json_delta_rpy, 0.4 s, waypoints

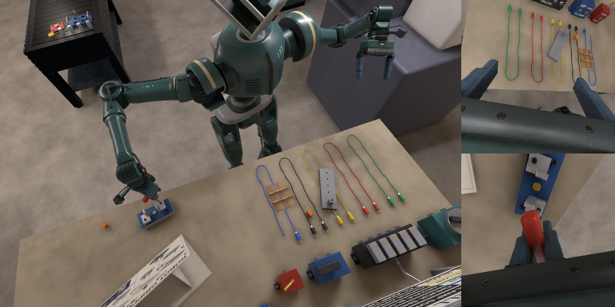R 191 -582 145, 1 0 -100, -89 -45 -1, 16. L 343 339 321, 58 -45 -68, -42 -88 23, 110. Base. Camera 667 -466 1025, -45 22 -87, 56 83 -7

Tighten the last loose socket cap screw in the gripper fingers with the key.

{"right": {"position": {"x": -0.7, "y": 1.6, "z": 0.5}, "rotation": {"roll": -0.3, "pitch": -0.2, "yaw": 51.8}, "grip": 0.00}, "left": {"position": {"x": 0.0, "y": 0.1, "z": 0.0}}, "base": {"forward": -0.2, "left": -0.1, "turn_left": 0.0}}
